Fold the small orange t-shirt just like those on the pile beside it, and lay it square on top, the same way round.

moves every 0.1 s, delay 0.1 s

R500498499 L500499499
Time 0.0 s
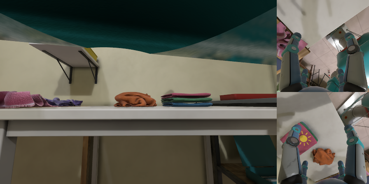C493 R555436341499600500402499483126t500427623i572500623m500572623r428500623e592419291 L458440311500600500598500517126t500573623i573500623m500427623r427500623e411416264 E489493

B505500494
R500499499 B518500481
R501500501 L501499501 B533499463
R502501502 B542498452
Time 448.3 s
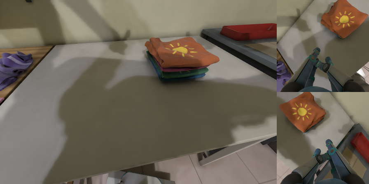C546 R591498325473582551595514527000t500520612i520500631m500524631r483500630e642479240 L494497311513585552598482506000t500481614i520500631m500475631r480500631e436400282 E509546

Lt500575512i546500493m500456493r454500493
Lt500568499i541500491m500463492r459500491
Li528500491m500478493r472500491
Lt500521492i516500493r484500493
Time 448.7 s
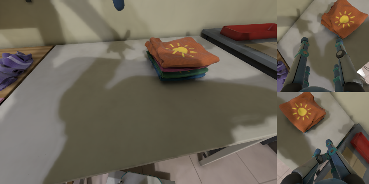C546 R591498325473582551595514527000t500520612i520500631m500524631r483500630e642479240 L494497311513585552598482506114t500560629i561500629m500432626r439500629e436400282 E509546

Lt500508496i509500495r491500495
Rt500503497i498500499m500495499 Li506500496m500499499r494500496
Rt500498502i502500500m500499500r496500501 Lt500501499i505500497r495500497
Rt500475515i518500501m500514501r481500502 Li505500497r495500497
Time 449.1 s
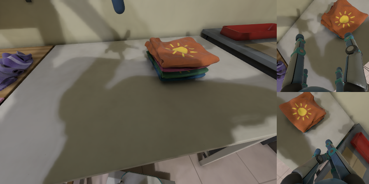C546 R591498325473582551595514527000t500520612i518500631m500524631r483500630e642479240 L494497311513585552598482506126t500573624i568500626m500427623r432500626e436400282 E509546

Rt500447520i540500499m500534498r462500499 Li505500497r495500497
Rt500425512i549500494m500545493r453500493 Li505500497r495500497
Rt500432499i544500491m500538491r460500491 Li505500497r495500497
Ri529500491 Li505500497r495500497
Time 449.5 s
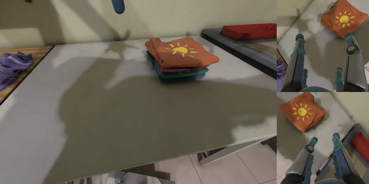C546 R591498325473582551595514527085t500459632i550500631m500558629r445500629e641479240 L494497311513585552598482506126t500573623i568500626m500427623r432500626e436400282 E509546

Rt500478493i517500493m500510496 Li504500497r495500497
Ri510500495 Li504500497r496500497
Rt500497497i507500496 Li504500497r496500497
Ri505500497 Li504500497r496500497
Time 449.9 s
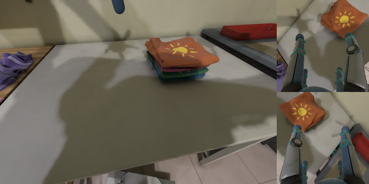C546 R591498325473582551595514527126t500427624i568500626m500573623r428500623e641479240 L494497311513585552598482506126t500573623i568500626m500427623r432500626e436400282 E509546

Rt500500499i505500497 Li505500497r496500497
Ri505500497 Li505500497r495500497
Ri505500497 Li505500497r495500497
Ri505500497 Li504500497r495500497
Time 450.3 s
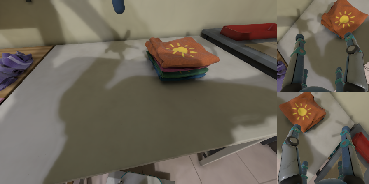C546 R591498325473582551595514527126t500427623i568500626m500573623r427500623e641479240 L494497311513585552598482506126t500573623i568500626m500427623r432500626e436400282 E509546

Ri504500497 Li504500497r496500497
Ri504500497 Li504500497r496500497
Ri504500497 Li504500497r496500497
Ri504500497 Li504500497r496500497
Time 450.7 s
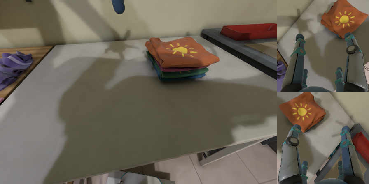C546 R591498325473582551595514527126t500427623i568500626m500573623r427500623e641479240 L494497311513585552598482506126t500573623i568500626m500427623r432500626e436400282 E509546

Ri504500497 Li505500497r496500497
Ri505500497 Li505500497r495500497
Ri505500497 Li505500497r495500497
Ri505500497 Li504500497r495500497
Ri504500497 Li504500497r496500497
Ri504500497 Li504500497r496500497
Ri504500497 Li504500497r496500497
Ri504500497 Li504500497r496500497
Ri504500497 Li505500497r496500497
Ri505500497 Li505500497r495500497
Ri505500497 Li505500497r495500497
Ri505500497 Li504500497r495500497
Ri504500497 Li504500497r496500497
Ri504500497 Li504500497r496500497
Ri504500497 Li504500497r496500497
Ri504500497 Li505500497r496500497
Ri504500497 Li505500497r495500497
Ri505500497 Li505500497r495500497
Ri505500497 Li504500497r495500497
Ri505500497 Li504500497r496500497
done
